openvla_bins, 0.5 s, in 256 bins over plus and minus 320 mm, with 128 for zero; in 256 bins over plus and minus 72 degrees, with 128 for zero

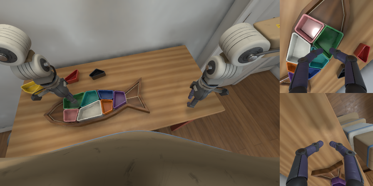R 235 33 533, 0 45 89, -34 84 -42, 16, tips 0 -16 146, 0 16 147. L -325 23 546, -4 42 91, -71 -65 27, 15, tips 0 16 146, 0 -16 147. Base. Head 0 63. Camera 1449, 0 -45 -89

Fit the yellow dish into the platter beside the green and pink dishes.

128 128 128 128 128 128 32 128 128 128 128 128 128 72 112 136 129 116 109 31 128 128 128 128 128 128 128 128 128 128 128
